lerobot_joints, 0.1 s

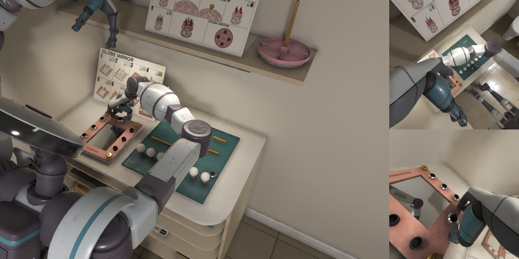R joints 114 7 -87 74 105 -60 -42, 720 262 38, 0 0 -100, -22 97 0, 14, tips 24 33 134, 26 80 135, 9 56 79. L joints 162 39 -88 82 132 -115 45, 574 153 588, -68 0 -74, -71 27 65, 119, tips 21 14 152, 30 -130 154, 6 -130 154. Torso joints 356. Base. Camera -89 -512 1017, 65 28 -70, 42 -91 3
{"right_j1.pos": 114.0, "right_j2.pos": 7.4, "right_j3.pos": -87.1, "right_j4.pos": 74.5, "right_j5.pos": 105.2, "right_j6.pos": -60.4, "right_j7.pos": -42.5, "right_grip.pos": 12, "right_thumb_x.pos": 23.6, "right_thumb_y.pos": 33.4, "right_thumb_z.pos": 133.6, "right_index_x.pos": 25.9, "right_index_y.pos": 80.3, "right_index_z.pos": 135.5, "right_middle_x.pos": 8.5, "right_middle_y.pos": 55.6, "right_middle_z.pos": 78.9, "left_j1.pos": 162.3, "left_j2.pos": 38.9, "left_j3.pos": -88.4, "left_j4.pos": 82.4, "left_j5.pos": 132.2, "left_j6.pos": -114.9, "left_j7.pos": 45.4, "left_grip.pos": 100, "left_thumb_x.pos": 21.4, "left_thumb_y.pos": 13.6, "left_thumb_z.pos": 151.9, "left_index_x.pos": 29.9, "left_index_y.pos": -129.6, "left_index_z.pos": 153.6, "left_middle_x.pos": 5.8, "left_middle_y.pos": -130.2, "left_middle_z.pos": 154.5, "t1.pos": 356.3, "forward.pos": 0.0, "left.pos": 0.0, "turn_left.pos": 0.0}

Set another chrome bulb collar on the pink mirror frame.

{"right_j1.pos": 114.2, "right_j2.pos": 7.3, "right_j3.pos": -88.1, "right_j4.pos": 74.4, "right_j5.pos": 105.7, "right_j6.pos": -59.5, "right_j7.pos": -42.8, "right_grip.pos": 10, "right_thumb_x.pos": 23.6, "right_thumb_y.pos": 34.4, "right_thumb_z.pos": 132.6, "right_index_x.pos": 25.8, "right_index_y.pos": 78.3, "right_index_z.pos": 134.5, "right_middle_x.pos": 8.5, "right_middle_y.pos": 55.1, "right_middle_z.pos": 79.7, "left_j1.pos": 162.3, "left_j2.pos": 38.9, "left_j3.pos": -88.4, "left_j4.pos": 82.4, "left_j5.pos": 132.2, "left_j6.pos": -115.0, "left_j7.pos": 45.4, "left_grip.pos": 100, "left_thumb_x.pos": 21.4, "left_thumb_y.pos": 13.5, "left_thumb_z.pos": 151.9, "left_index_x.pos": 29.9, "left_index_y.pos": -129.6, "left_index_z.pos": 153.6, "left_middle_x.pos": 5.8, "left_middle_y.pos": -130.1, "left_middle_z.pos": 154.5, "t1.pos": 356.2, "forward.pos": 0.1, "left.pos": -0.1, "turn_left.pos": 0.0}
